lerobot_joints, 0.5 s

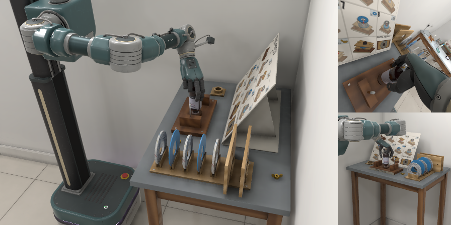R joints 88 10 -99 87 62 -107 133, 560 18 890, 0 -1 -100, 54 -84 1, 53, tips 15 13 124, 24 81 125, 6 81 126, -10 40 65, -22 39 58. Torso joints 650. Base. Camera 841 -1023 1540, -29 77 -56, 95 32 -5
{"j1.pos": 88.3, "j2.pos": 9.7, "j3.pos": -98.9, "j4.pos": 86.9, "j5.pos": 61.9, "j6.pos": -107.4, "j7.pos": 133.0, "grip.pos": 55, "thumb_x.pos": 14.7, "thumb_y.pos": 13.1, "thumb_z.pos": 124.4, "index_x.pos": 23.8, "index_y.pos": 80.6, "index_z.pos": 125.5, "middle_x.pos": 6.3, "middle_y.pos": 80.8, "middle_z.pos": 125.6, "ring_x.pos": -9.8, "ring_y.pos": 40.1, "ring_z.pos": 65.5, "little_x.pos": -21.8, "little_y.pos": 39.2, "little_z.pos": 57.5, "t1.pos": 650.3, "forward.pos": 0.0, "left.pos": 0.0, "turn_left.pos": 0.0}

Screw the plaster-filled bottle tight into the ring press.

{"j1.pos": 93.6, "j2.pos": 27.2, "j3.pos": -105.1, "j4.pos": 106.2, "j5.pos": 51.0, "j6.pos": -70.7, "j7.pos": 87.1, "grip.pos": 55, "thumb_x.pos": 14.7, "thumb_y.pos": 12.7, "thumb_z.pos": 124.5, "index_x.pos": 23.8, "index_y.pos": 81.0, "index_z.pos": 125.5, "middle_x.pos": 6.5, "middle_y.pos": 81.1, "middle_z.pos": 125.7, "ring_x.pos": -9.9, "ring_y.pos": 40.1, "ring_z.pos": 65.1, "little_x.pos": -20.7, "little_y.pos": 39.2, "little_z.pos": 59.3, "t1.pos": 647.8, "forward.pos": 0.0, "left.pos": -0.1, "turn_left.pos": 0.0}
